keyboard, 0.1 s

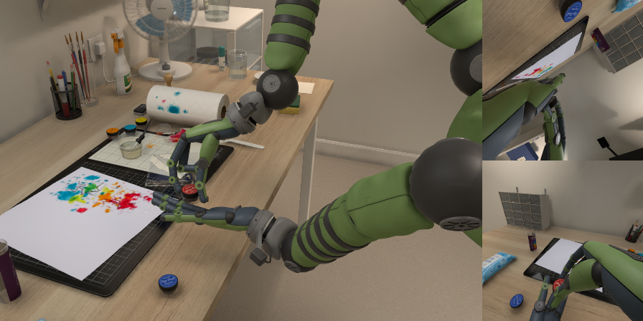R -92 505 765, -25 88 -41, -94 -11 34, 23, tips 16 12 146, 15 65 144, 6 35 72. L -89 456 760, -52 -81 26, 72 -58 -37, 31, tips 62 -122 85, 27 -162 112, 4 -174 118. Camera 646, 0 50 87, 100 -1 0

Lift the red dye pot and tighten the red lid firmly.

R> x15
